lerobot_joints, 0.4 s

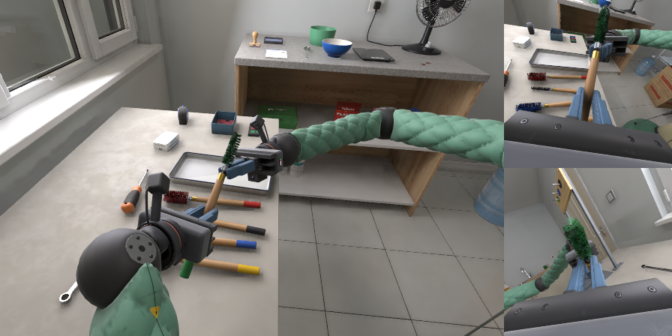R joints 59 55 -62 113 9 11 85, 802 -120 240, 45 87 21, 87 -38 -30, 11. L joints 70 33 -62 91 -58 63 -53, 821 -37 199, -16 -89 -43, -98 18 0, 16. Torso joints 493. Camera 680 308 577, 14 -79 -59, -98 -20 4
{"right_j1.pos": 58.8, "right_j2.pos": 55.2, "right_j3.pos": -62.1, "right_j4.pos": 112.8, "right_j5.pos": 9.0, "right_j6.pos": 11.1, "right_j7.pos": 85.0, "right_grip.pos": 10, "left_j1.pos": 70.4, "left_j2.pos": 32.7, "left_j3.pos": -61.9, "left_j4.pos": 91.4, "left_j5.pos": -57.8, "left_j6.pos": 62.8, "left_j7.pos": -53.4, "left_grip.pos": 15, "t1.pos": 493.4}

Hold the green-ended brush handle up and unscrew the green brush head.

{"right_j1.pos": 65.7, "right_j2.pos": 48.4, "right_j3.pos": -65.8, "right_j4.pos": 94.2, "right_j5.pos": -5.6, "right_j6.pos": 54.7, "right_j7.pos": 70.1, "right_grip.pos": 0, "left_j1.pos": 70.2, "left_j2.pos": 32.7, "left_j3.pos": -61.5, "left_j4.pos": 91.3, "left_j5.pos": -57.2, "left_j6.pos": 63.3, "left_j7.pos": -54.1, "left_grip.pos": 0, "t1.pos": 493.2}
